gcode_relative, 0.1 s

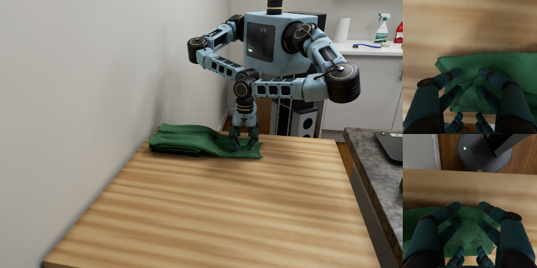R 261 138 890, 2 1 -100, -82 58 -1, 30, tips 18 -23 131, 19 23 132, -19 23 131, -19 -23 131. L 329 234 891, 0 -1 -100, 82 -58 0, 30, tips 19 23 132, 19 -23 131, -19 -23 131, -19 23 131. Base. Camera 909 1108 1425, -38 -82 -43, -90 43 -2

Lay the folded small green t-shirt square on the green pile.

T1 G91 G1 X-0.4 Y-1.3 Z-3.2 A-0.1 B0.3 C0.0 S31.4
T2 G91 G1 X-0.2 Y-1.4 Z-3.0 A0.0 B0.0 C0.0 S31.5
